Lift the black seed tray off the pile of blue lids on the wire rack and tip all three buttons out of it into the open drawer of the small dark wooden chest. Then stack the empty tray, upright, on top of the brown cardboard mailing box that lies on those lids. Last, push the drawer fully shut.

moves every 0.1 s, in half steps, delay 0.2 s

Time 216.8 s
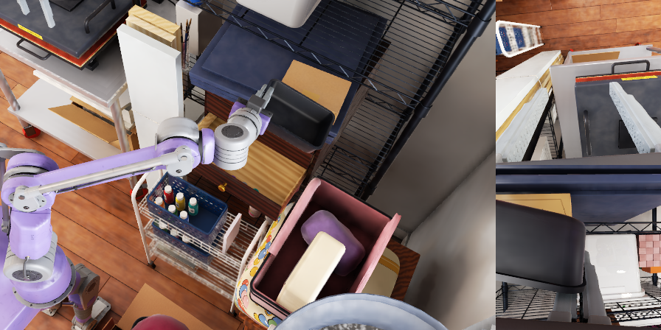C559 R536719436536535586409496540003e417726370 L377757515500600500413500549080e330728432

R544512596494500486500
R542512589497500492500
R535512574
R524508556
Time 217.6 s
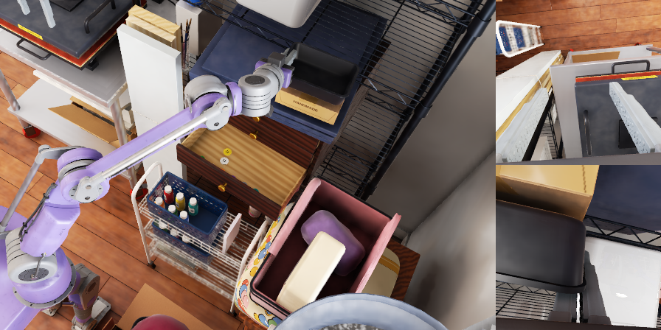C559 R549721466541534584409512540003e435736380 L377757515500600500413500549080e330728432

hold
R500506500500500497500
R500512497
R498514496
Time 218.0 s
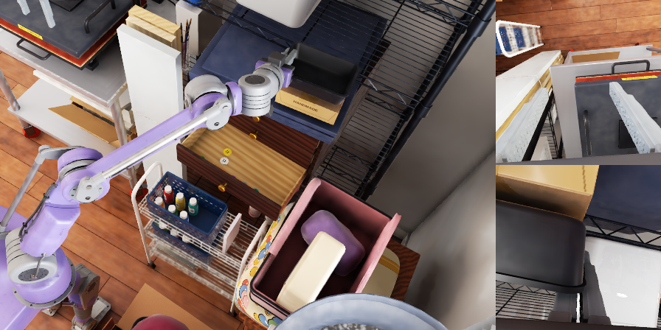C559 R549722465541534584409512540003e434735380 L377757515500600500413500549080e330728432

R500512497
R500508500
R500504500500502500540
R500502500500502500540
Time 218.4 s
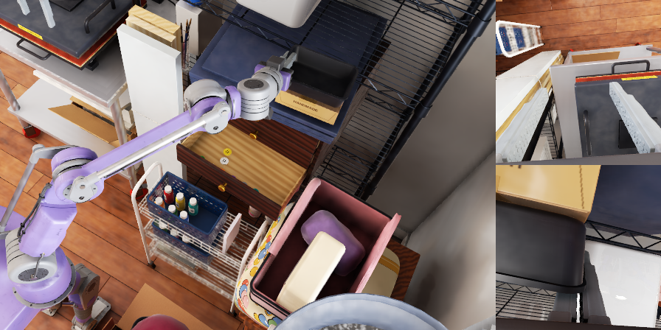C559 R549724465542534585409513540003e432734379 L377757515500600500413500549080e330728432

R500502500499500501540
R500502500500500500538
R500500500500500500500
hold
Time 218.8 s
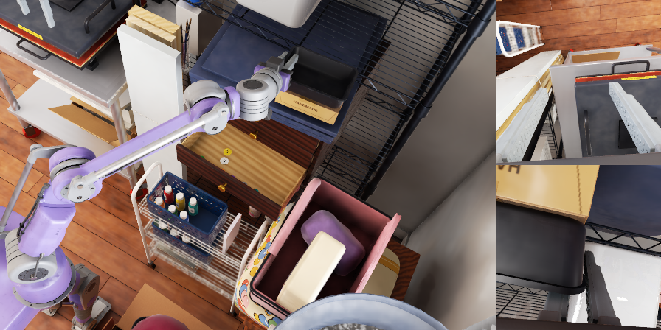C559 R549725465542534584409512540028e431734379 L377757515500600500413500549080e330728432

hold
hold
R491484475
R477470448
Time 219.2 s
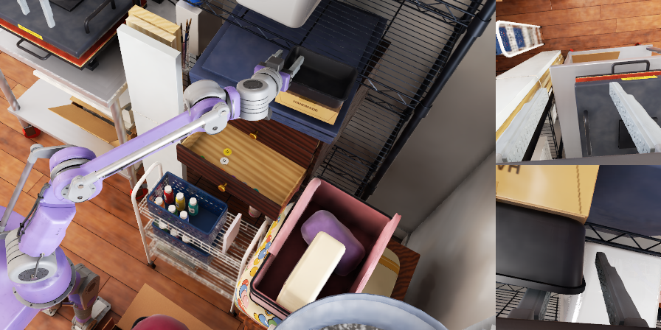C559 R549725465542534584409512540044e432734379 L377757515500600500413500549080e330728432

R465460426
R458462413
R455482408
R454508409
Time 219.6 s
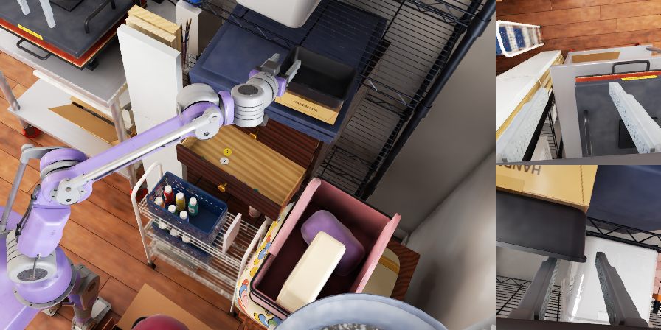C559 R544718453542534584409512540044e423728373 L377757515500600500413500549080e330728432

R453540419
R453568433
R459586450500504503500
R467596466502506504500
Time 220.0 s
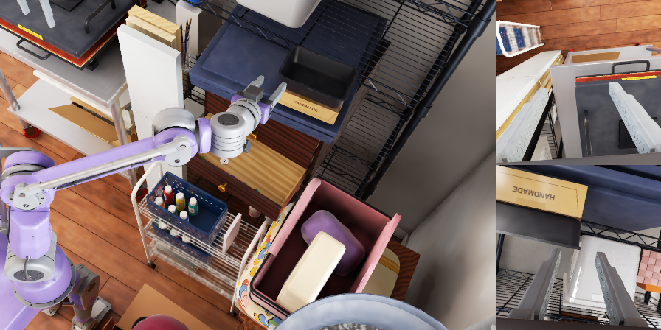C559 R534723434542533584409512541044e405723368 L377757515500600500413500549080e330728432

R468604478500504506500
R471606484500504506500
R473606485500506506500
R471606484502506504500
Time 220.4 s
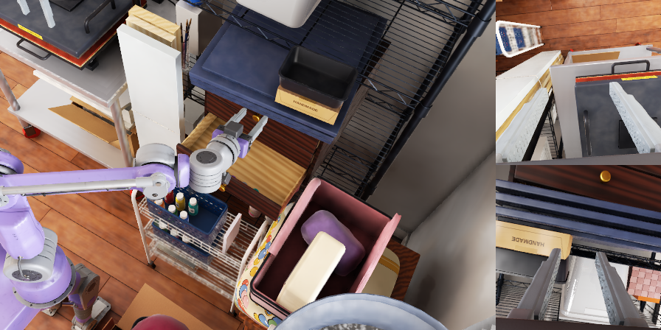C559 R526744427544533583411509544044e394722367 L377757515500600500413500549080e330728432

R470606485502506504500
R471606487500506506500
R471606487500506506500
R473606485500506506500
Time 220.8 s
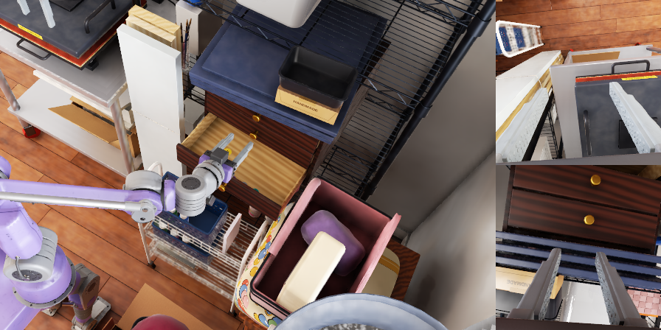C559 R520767424547533582412506548044e390722367 L377757515500600500413500549080e330728432

R473606485500506506500
R474606487500504503500
R479608491500504503500
R483608495499504504500
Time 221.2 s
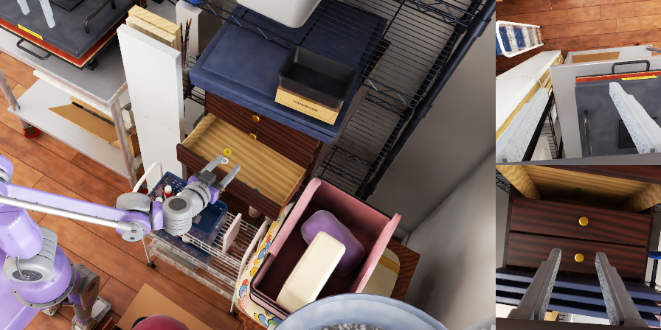C559 R514790421550533580415502552044e395722367 L377757515500600500413500549080e330728432

R490608499499502504500
R494606500
R500594503
R502576504
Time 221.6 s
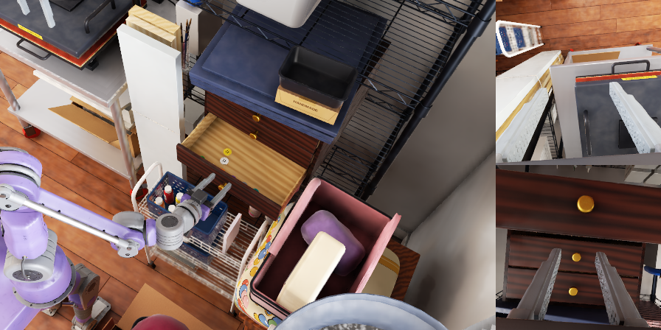C559 R511813420551534579416501554044e415725369 L377757515500600500413500549080e330728431

R499544504499500501500
hold
hold
hold
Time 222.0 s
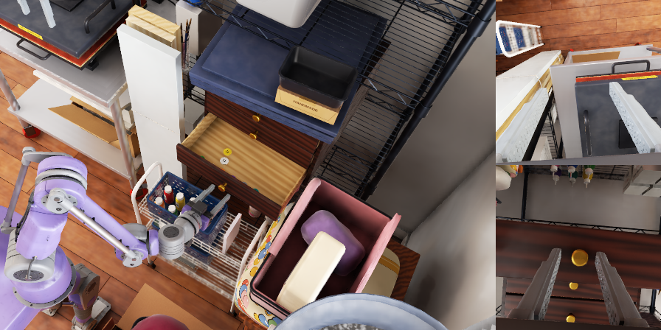C559 R511827420551534579416500554044e427730371 L377757515500600500413500549080e330728432

R512500517
R522498535500502500500
R530498547
R534498554
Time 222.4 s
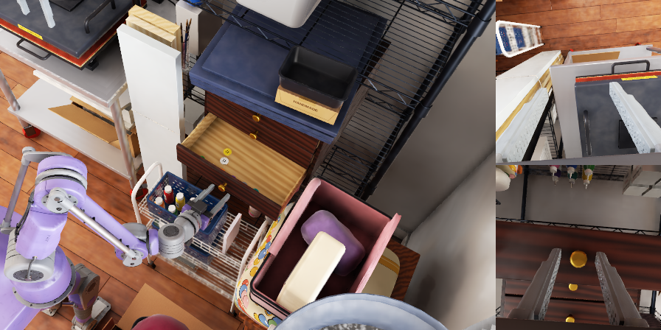C559 R512827423551534579416500554044e427730372 L377757515500600500413500549080e330728432

R541500564
R549502574
R552502576
R550500575
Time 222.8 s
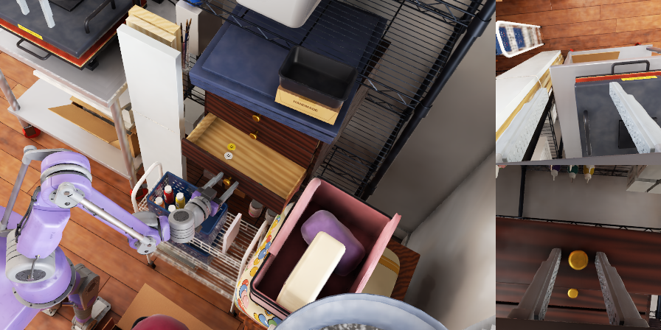C559 R519826435551534579416500554044e430732376 L377757515500600500413500549080e330728432

R547500569
R543500563
R537500554
R531500546
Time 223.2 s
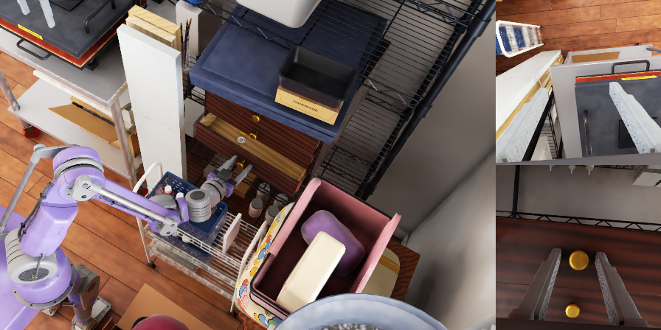C559 R530826450551534579416500554044e435736382 L377757515500600500413500549080e330728432

R524502536
R518502528
R512500517
hold
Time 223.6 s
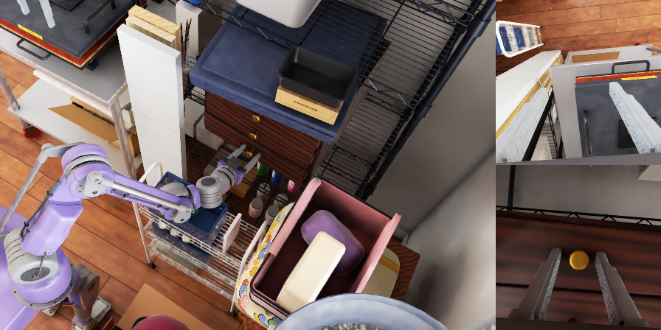C559 R535826459551534579416500554044e437739385 L377757515500600500413500549080e330728432

hold
hold
R491500486500502500510
R475494462500502500525
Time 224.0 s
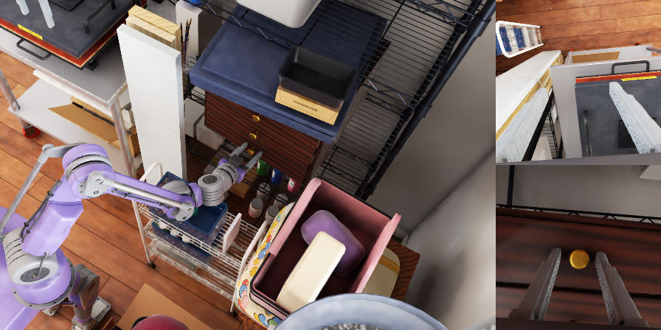C559 R535826459551534579416501554044e437739385 L377757515500600500413500549080e330728432

R460490440
R453486428500500500533
R456486430
R463490446
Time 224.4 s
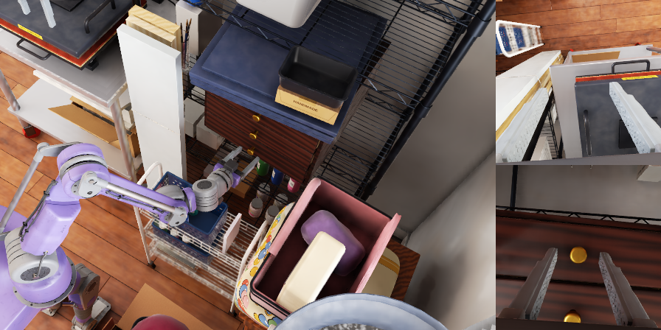C559 R529825450552534578416501555069e431734380 L377757515500600500413500549080e330728432

R481496471
R495498490
hold
hold
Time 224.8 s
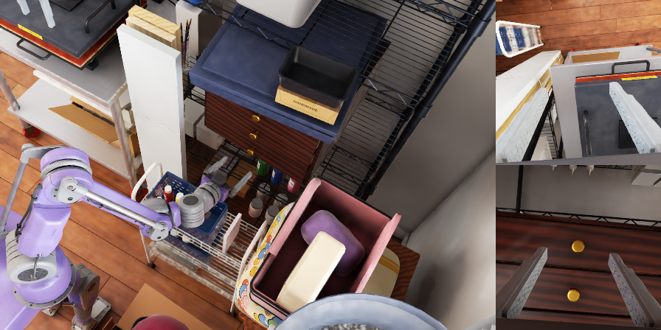C559 R523823440552534578416501555080e428731377 L377757515500600500413500549080e330728432

hold
hold
hold
hold
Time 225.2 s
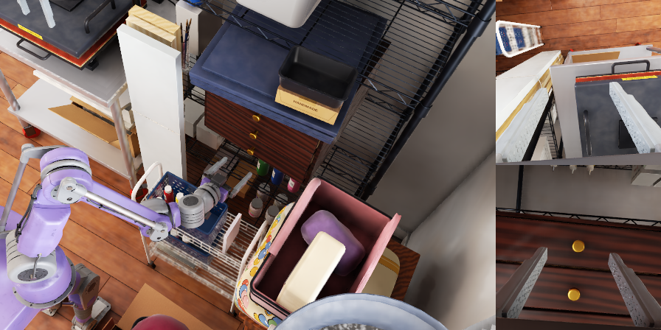C559 R523823440552534578416500555080e428731377 L377757515500600500413500549080e330728432

hold
hold
hold
hold
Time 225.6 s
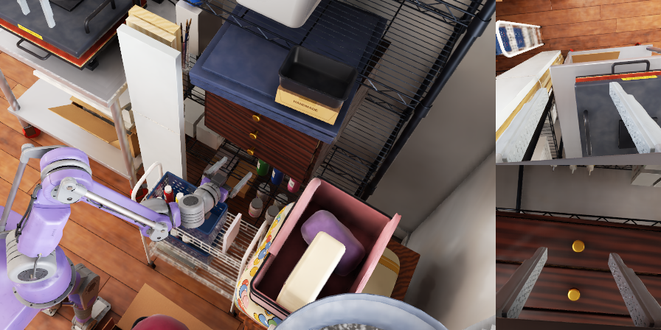C559 R523823440552534578416500555080e428731377 L377757515500600500413500549080e330728432

done
